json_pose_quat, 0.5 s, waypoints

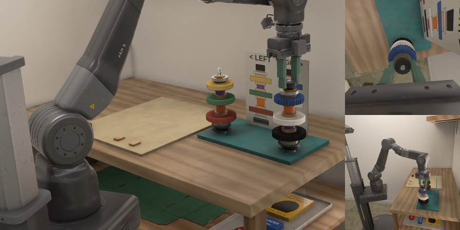R 510 -412 204, 0 0 -100, 84 -54 0, 35. Base. Camera -927 -705 617, 87 38 -32, 38 -92 -6
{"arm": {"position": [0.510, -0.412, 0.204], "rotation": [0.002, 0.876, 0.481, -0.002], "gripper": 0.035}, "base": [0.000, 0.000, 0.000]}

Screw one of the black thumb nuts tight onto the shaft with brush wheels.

{"arm": {"rotation": [-0.001, 0.975, 0.223, 0.002], "gripper": 0.025}}
